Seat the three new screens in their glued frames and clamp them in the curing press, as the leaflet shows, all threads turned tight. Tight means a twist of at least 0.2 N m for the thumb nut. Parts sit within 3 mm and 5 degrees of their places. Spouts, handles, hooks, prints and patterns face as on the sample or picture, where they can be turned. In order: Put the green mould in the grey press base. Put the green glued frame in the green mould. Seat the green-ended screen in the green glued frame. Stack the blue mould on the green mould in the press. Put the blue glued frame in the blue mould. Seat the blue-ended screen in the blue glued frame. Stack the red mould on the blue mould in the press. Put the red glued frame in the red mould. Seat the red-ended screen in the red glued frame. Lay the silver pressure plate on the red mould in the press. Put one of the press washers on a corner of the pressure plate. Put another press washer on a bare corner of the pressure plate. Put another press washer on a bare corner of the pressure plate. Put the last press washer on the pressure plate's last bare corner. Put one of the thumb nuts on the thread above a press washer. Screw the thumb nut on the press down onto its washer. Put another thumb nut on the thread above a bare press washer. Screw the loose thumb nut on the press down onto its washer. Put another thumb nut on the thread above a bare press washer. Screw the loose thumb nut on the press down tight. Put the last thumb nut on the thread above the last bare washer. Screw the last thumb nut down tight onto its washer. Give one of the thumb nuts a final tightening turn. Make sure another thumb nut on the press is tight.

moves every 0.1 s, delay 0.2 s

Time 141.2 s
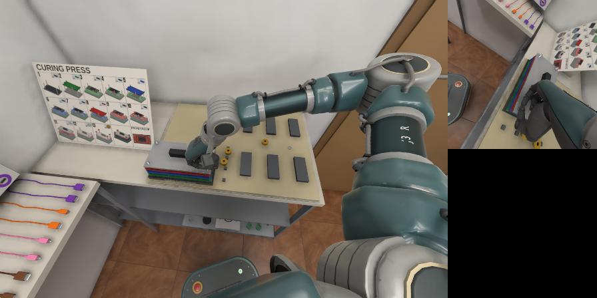C554 R486621320521598495404521520003t518533607i518559608m507544565r490542557l478541552e581550318 E483553

R500500499502500511500
R499500499
hold
hold
Rt500503498i501496498
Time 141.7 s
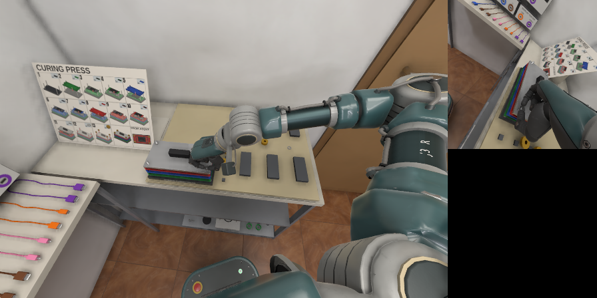C554 R486622320501600499402502520003t518533607i518558608m507544565r490542557l478541552e588554313 E483553

R500501498t500501499i500498499
R499502499t500499500i500501500
R499502499
Rt500497500i500502500
Rt500494501i499507500m500500503r500500502l500500502
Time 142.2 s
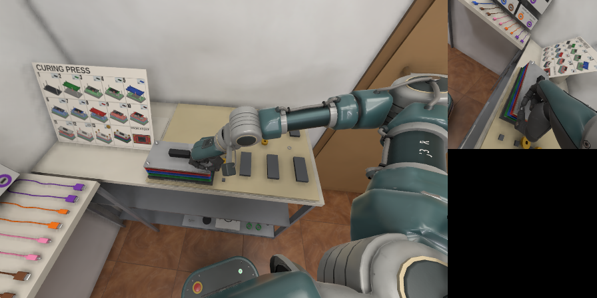C554 R486623320502600499402502520004t518533607i518559608m507544565r490542557l478541552e588554313 E483553

Rt500494500i499508500m500500506r500500504l500500503
Rm499500506l500499503
Rm499500506r500498506l500500503
R500498499r500498504
R501493499r500498503l501500502
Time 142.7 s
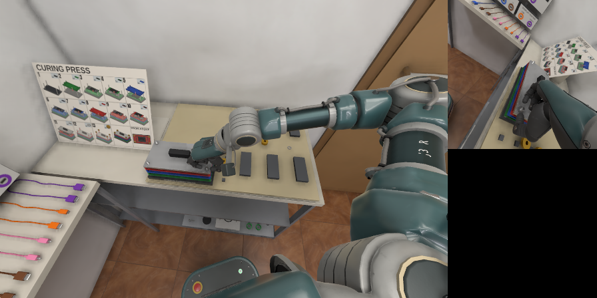C554 R486623320502600499402502520014t518526607i518567608m507544570r490542561l478541555e588554313 E483553

R506489501500501500500i500500499m500500501r500500502
R521494508500503500500
R537503515500506500500l500499501
R549508520500508500500
R553509522500508500500
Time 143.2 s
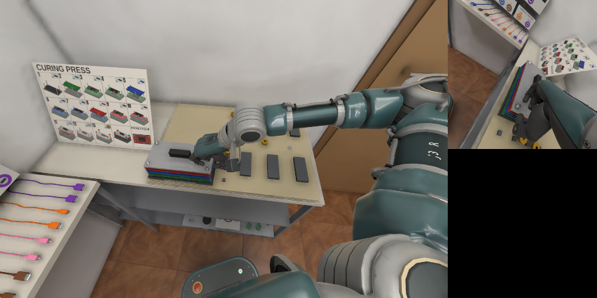C554 R492620323501600499403501524015t518526607i517567607m506544574r490540566l479540558e597554306 E483553

R554509523501508500500l500500501
R554510523501508500500
R554510523500509500500
R554510523500509500500
R554509523500508500500
